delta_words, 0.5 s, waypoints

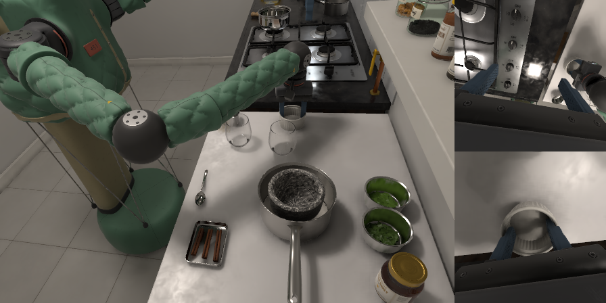R 156 594 801, 0 100 0, -100 0 9, 56. L 234 330 1018, 0 100 0, -18 0 -98, 110. Camera 1507, -7 67 74, 99 11 0

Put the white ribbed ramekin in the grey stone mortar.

R right 1 up 22 away 1 open 6 L right 0 tipaway 0
